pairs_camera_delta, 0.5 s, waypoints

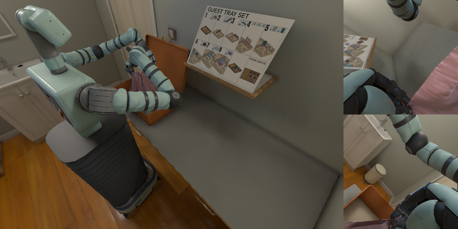R -246 -254 978, 0 55 83, -65 -63 42, 0, tips 13 35 103, 18 47 105, 3 47 104. L -132 -332 1045, 23 69 69, -74 -34 58, 0, tips 14 -35 102, 18 -47 105, 4 -47 105. Base. Camera 836, -7 -69 -72

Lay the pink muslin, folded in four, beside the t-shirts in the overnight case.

R: position x=-3 y=+54 z=+132 rotation rx=-2.3 ry=-0.5 rz=+2.8 grip=+1 thumb thumb_x=+0 thumb_y=+4 thumb_z=-2 index index_x=-1 index_y=-5 index_z=-2 middle middle_x=+0 middle_y=-1 middle_z=-1 | L: position x=-4 y=+53 z=+132 rotation rx=+5.1 ry=-7.6 rz=+7.1 thumb thumb_x=+1 thumb_y=-13 thumb_z=-6 index index_x=-1 index_y=+12 index_z=-5 middle middle_x=+0 middle_y=+6 middle_z=-3 | base forward=+0 left=+0 turn_left=+0.0
